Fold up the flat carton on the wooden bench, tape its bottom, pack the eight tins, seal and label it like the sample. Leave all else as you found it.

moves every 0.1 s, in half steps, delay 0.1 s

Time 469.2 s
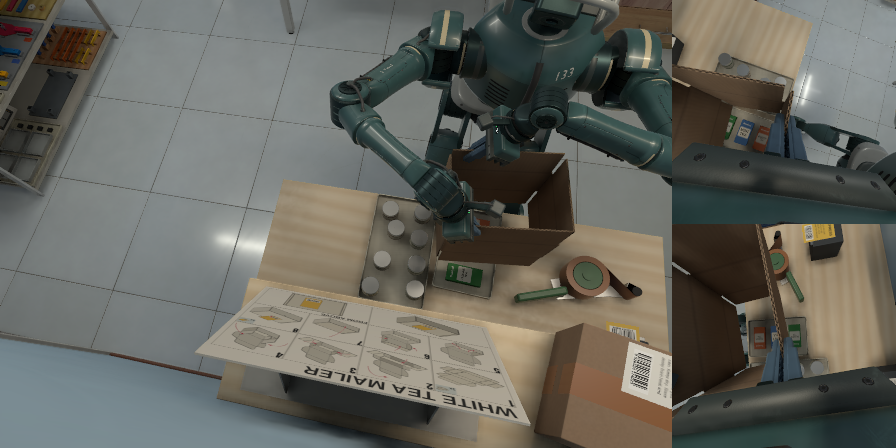C568 R559725334550587495490500401003e493698398 L557723377449586504510501599003e654695355

B499487500
B499484500
B499480500
L501500496501500498500 B498477500
L501500498 B498474500
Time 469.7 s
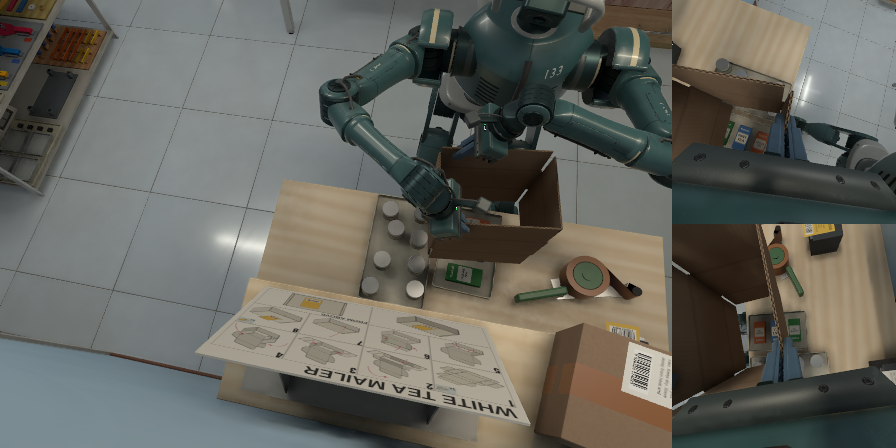C568 R552725336550587495490500400003e486698400 L550723379449586504510501599003e647695357

B498471500
B498468500
B498466501
B497464501
B497463500
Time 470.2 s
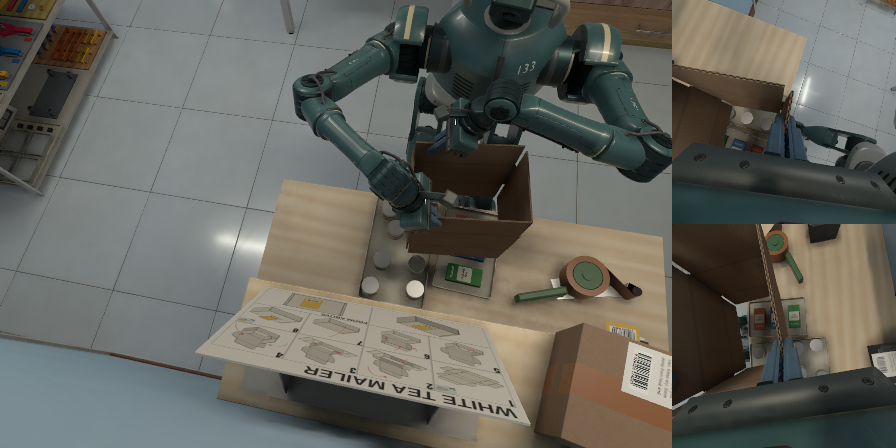C568 R537725340550587495490500400003e471698404 L535723383449586504510501599003e633695361

B497461500
B498460500
B497459500
B497460500
B497460500
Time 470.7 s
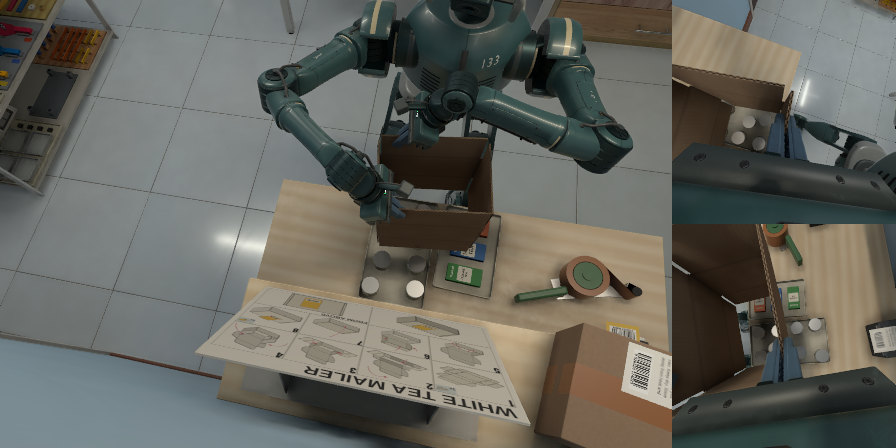C568 R518725345550587495490500400003e452698410 L516723389449586504510501599003e613695367

B497460500
B497460500
B497461501
B498463501
B498465500
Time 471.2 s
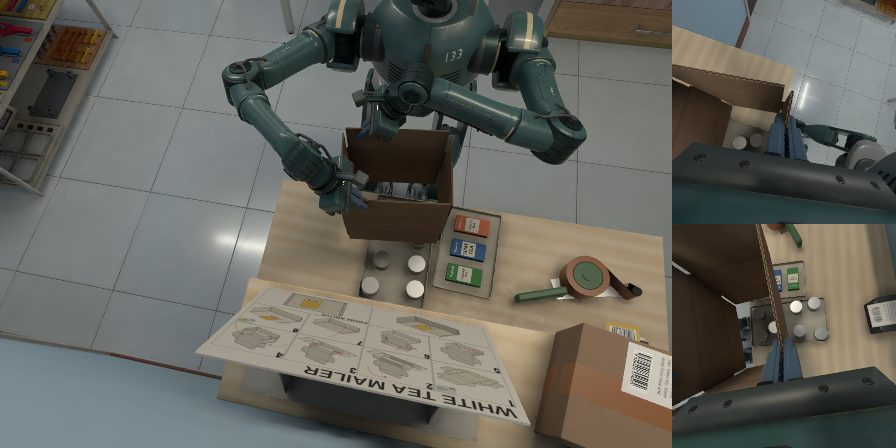C568 R498725351550587495490500400003e432698415 L496723394449586504510501600003e593695372

B498467500
B498470500
B498472500
B498475500
B498478500
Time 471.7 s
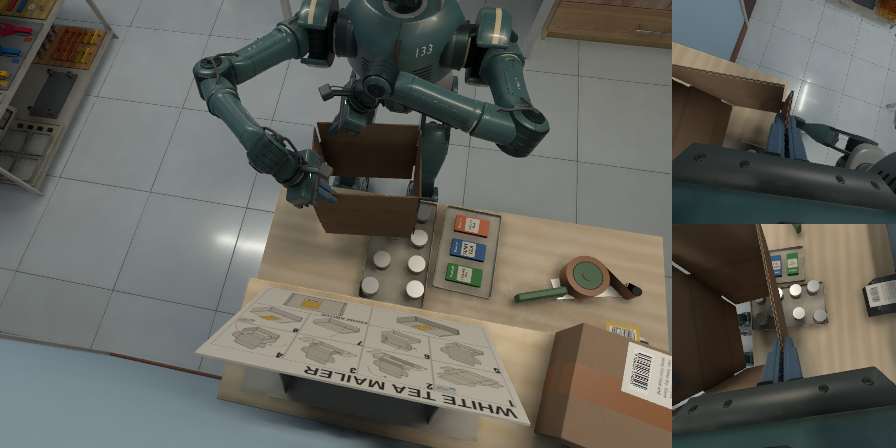C568 R482725355550587495490500400003e416698420 L480723399449586504510501600003e577695377

B499482500
B499485500
B499489500
B499493500
B500497500
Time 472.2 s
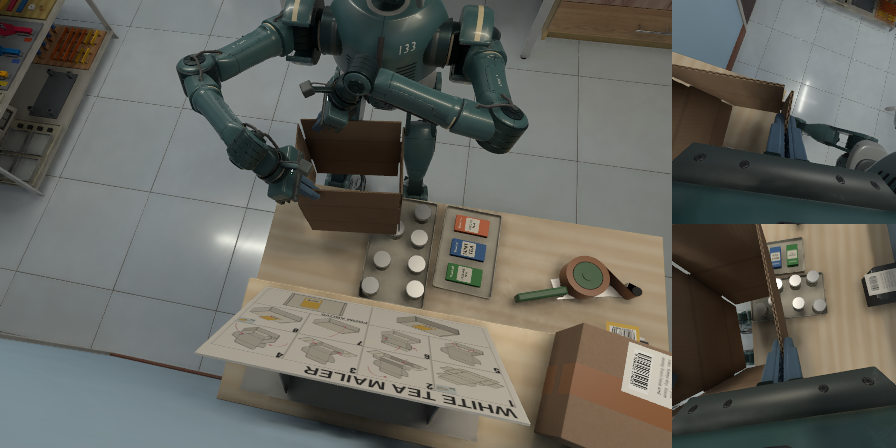C568 R473725358550587495490500400003e407698422 L471723401449586504510501600003e568695379

hold
hold
hold
hold
R461496491502502501500 L467502483499504498500
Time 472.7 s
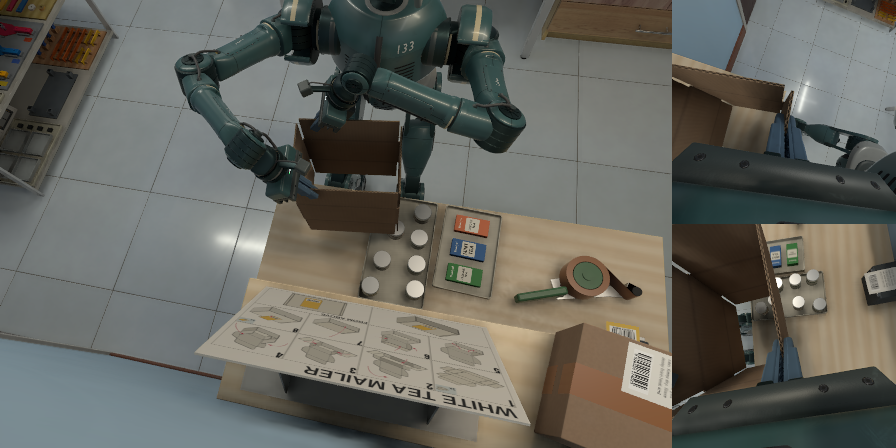C568 R473725358550587495490500400003e406698422 L471723401449586504510501600003e568695379

R423496478502506501500 L434504469499506498500
R400498470502508499500 L416506460499508496500
R403500469502508501500 L418504458499508498500
R405498467501508502500 L421500457498508499500
R409502468501508502500 L425504458498508501500
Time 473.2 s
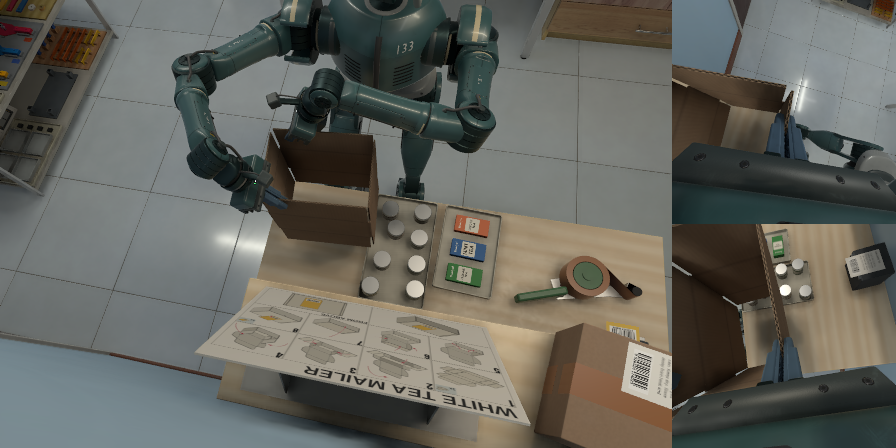C568 R453724351550586492484500401003e404700424 L454724394451587508516500599003e554696381

R428520476502506501500 L441520465
R454538485502504501500 L463538475498502499500
R478554496 L483552485
R491562502 L494562490
R497566503 L500566492
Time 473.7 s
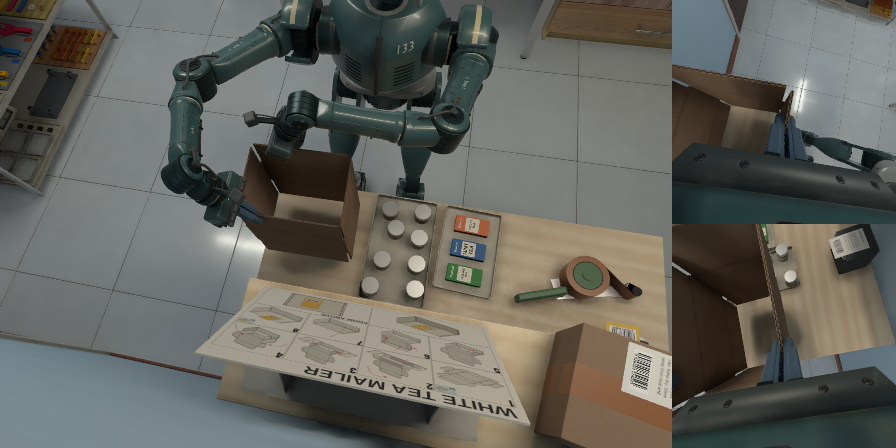C568 R441732346549586490480500402003e403703424 L443732389451587510520500598003e542701383

R499562504e490518506 L503564490
R499546504e495510505 L502548492
R498528506504500501539e498506501 L500532494498500499539
Re498508499
R496520501 L500512494
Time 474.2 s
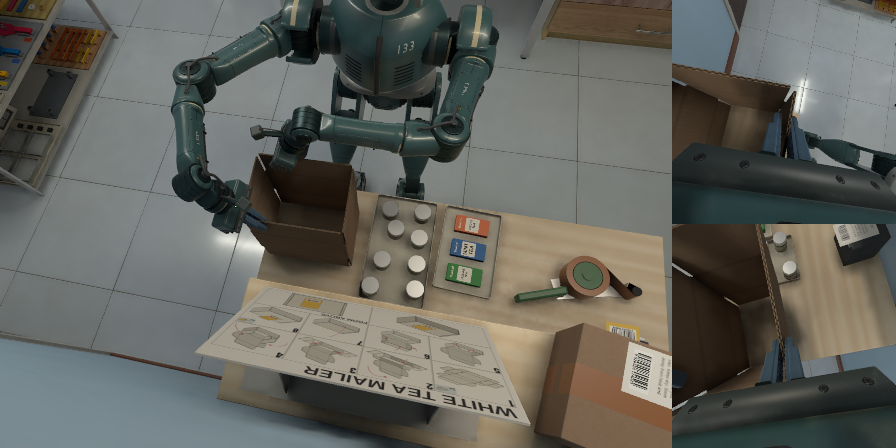C568 R441743347548587490480500402010e401707425 L443744389451587509520501598014e543708381

hold
L502500501
hold
hold
hold
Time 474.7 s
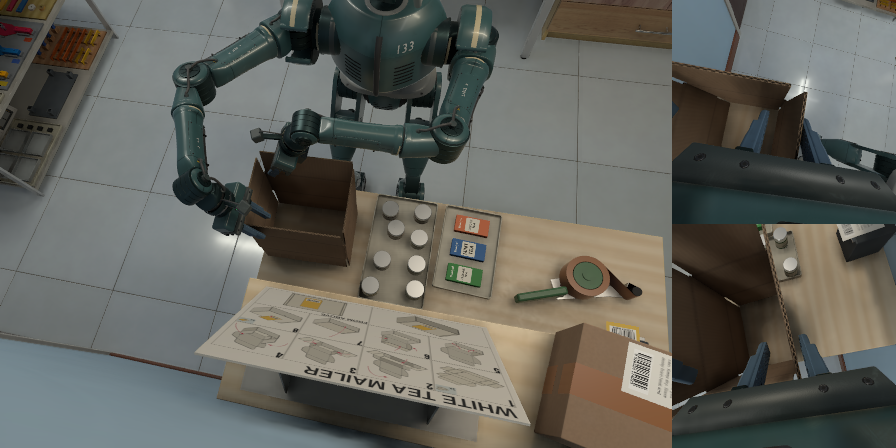C568 R440744346549587491480501402042e401708425 L443745388451587509520501598042e544708381

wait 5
R501498502
hold
hold
hold
R484456504 L515456498
R470416510 L533416495
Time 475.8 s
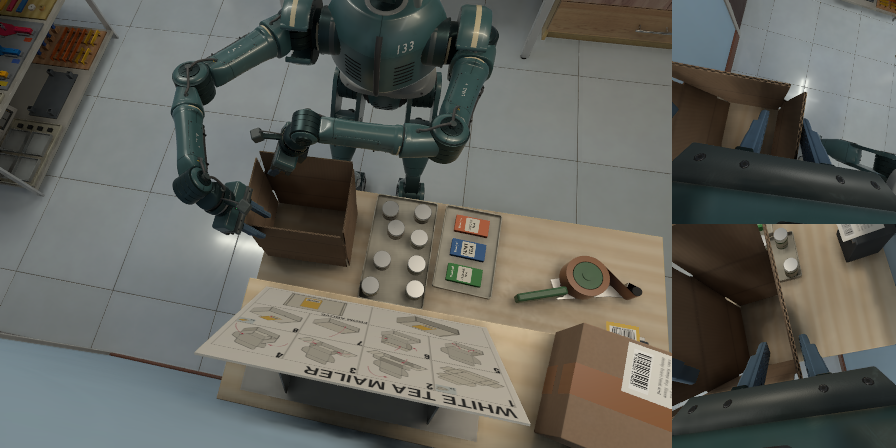C568 R440744347549587491480501402042e400708425 L443745388451587509520501598042e544708381

R461414527499500498500 L557414481499498502500
R458448540499500496540 L576446465501498504540
R458480544499500496540 L597478444503496505540
R467496545499500496540 L610494435503496505540
R474504542499500496539 L616504433501498502540
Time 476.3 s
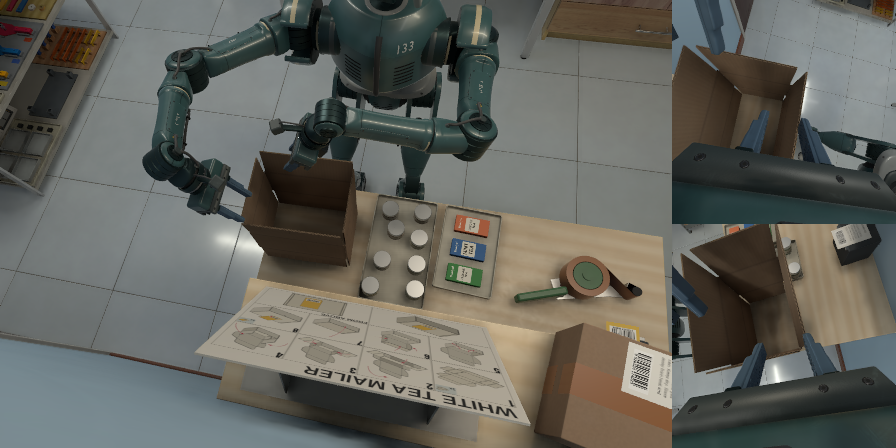C568 R431729354551586490480501402057e396703432 L459729381449586508518501598042e559703378

R472508540499500496500 L616508433501498502540
R472512540499500496500 L616512433501498502540
R470518541499500496500 L615518432501498504540
R466532549499500496500 L610532435503498505532
R465540552499500496500 L597542442503496505500
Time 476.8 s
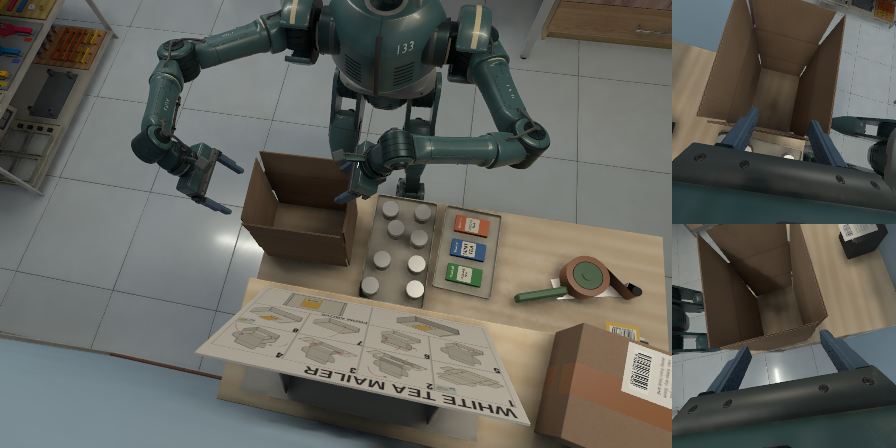C568 R424731365554583489480500402096e389707443 L489732363446584508516501599073e587711378

R475530537 L560532463
R490512514501500498500 L522512488
L501500498500500500500
hold
R506504500 L496504501
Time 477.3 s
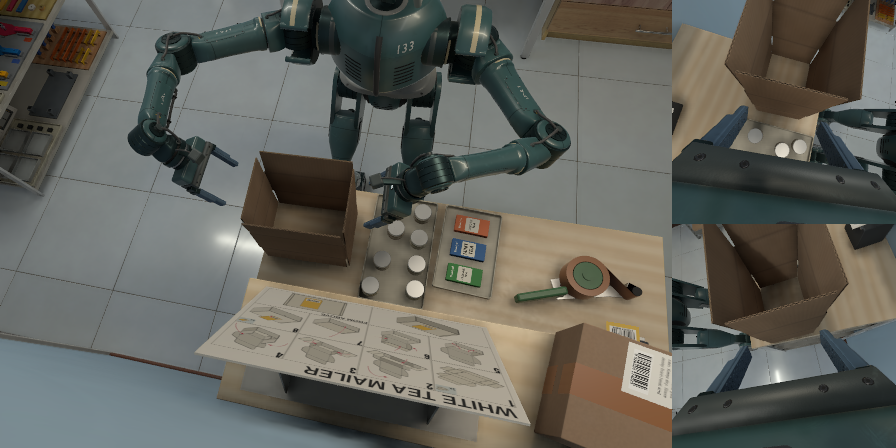C568 R419737372556582488480500402096e385711452 L503738356444582508514500599096e598716381

R530524496 L476526506
R557542491 L456546510e477510492
R563538489 L445540510
R559520490e506494487 L445520510
R555512490e506494485 L447512510
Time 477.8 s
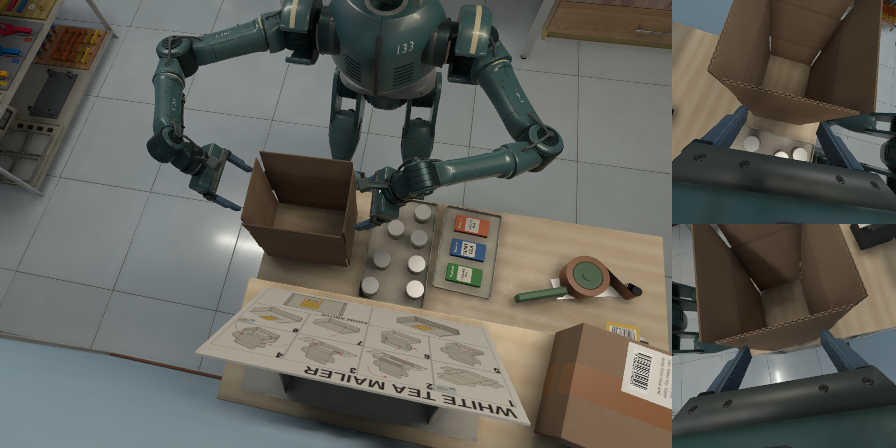C568 R428743370556582489480501402096e385713450 L495745357444582508514500599096e593718379

R555512490 L448514508
R555518490 L446518508
R553522490500500500500 L446524508
R546528490501500502500 L452528507499498498500
R540536492500502506500 L463536506498498493500
